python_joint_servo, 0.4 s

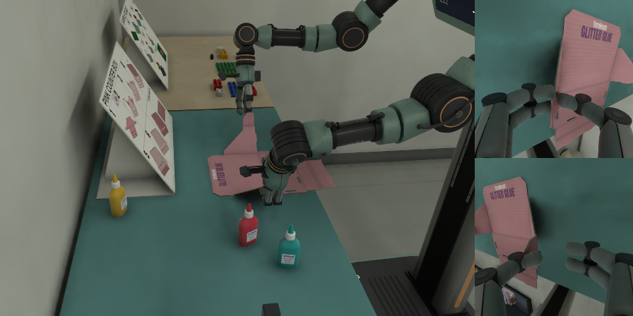R joints 33 10 59 37 -91 86, 595 -210 926, 5 48 -88, 0 -88 -48, 28, tips 0 -23 129, 12 22 131, -12 22 131. L joints 37 1 46 33 -83 84, 607 129 895, 3 -52 -85, -2 -85 52, 3, tips 0 13 129, 12 -7 129, -12 -7 130. Torso joints 852. Base. Camera 841 962 1525, -16 -83 -53, -99 17 3
right.servo_j([0.568, 0.168, 1.032, 0.647, -1.591, 1.506])
right.gripper.move(0.028)
right.move_thumb(0.000, -0.023, 0.129)
right.move_index(0.012, 0.022, 0.131)
right.move_middle(-0.012, 0.022, 0.131)
left.servo_j([0.650, 0.025, 0.797, 0.576, -1.445, 1.470])
left.gripper.move(0.003)
left.move_thumb(0.000, 0.013, 0.129)
left.move_index(0.012, -0.007, 0.129)
left.move_middle(-0.012, -0.007, 0.130)
torso.move(0.852)
base.move(0.000, 0.000, 0.000)

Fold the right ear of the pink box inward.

right.servo_j([0.539, 0.133, 0.986, 0.750, -1.477, 1.432])
right.move_thumb(0.000, -0.023, 0.130)
left.servo_j([0.651, 0.023, 0.791, 0.570, -1.440, 1.469])
left.gripper.move(0.000)
left.move_thumb(0.000, 0.007, 0.126)
left.move_index(0.012, -0.001, 0.126)
left.move_middle(-0.012, -0.001, 0.127)
